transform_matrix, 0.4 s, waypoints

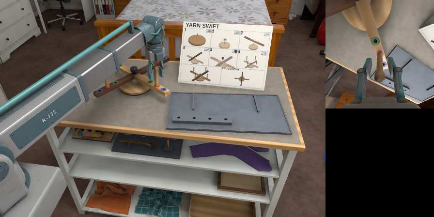R 724 -288 134, 0 0 -100, 64 -77 0, 42. Base. Camera -293 -534 778, 76 17 -62, 18 -98 -4
matrix: 0.767 0.642 -0.004 0.724 0.642 -0.767 0.002 -0.288 -0.002 -0.004 -1.000 0.134; gripper: 0.042
base: 0.000 0.000 0.000

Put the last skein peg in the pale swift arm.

matrix: 0.767 0.642 -0.003 0.721 0.642 -0.767 0.002 -0.287 -0.001 -0.004 -1.000 0.204
